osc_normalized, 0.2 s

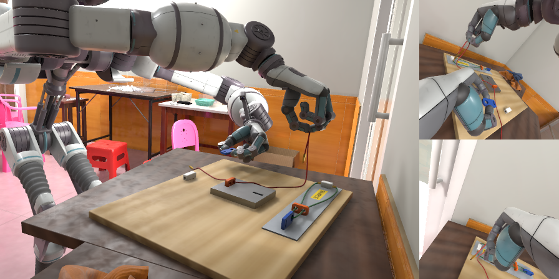R 925 168 920, 18 9 -98, 98 10 18, 0, tips 24 49 133, 28 64 136, 9 56 79. L 740 101 833, -17 -91 -37, -98 19 0, 8, tips 25 -37 134, 27 -74 135, 9 -56 79. Base. Camera 1256 -577 1078, -63 74 -24, 75 66 6

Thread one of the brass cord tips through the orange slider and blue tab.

[-0.227, -0.126, 0.077, -0.038, 0.054, 0.021, 1.00, 0.000, 0.000, 0.000, 0.000, 0.000, 0.000, 0.000, 0.000, 0.000, 0.043, -0.053, -0.021, 0.000, 0.000, 0.000, 1.00, 0.000, 0.000, 0.000, 0.000, 0.000, 0.000, 0.000, 0.000, 0.000, 0.000, 0.000, 0.000]
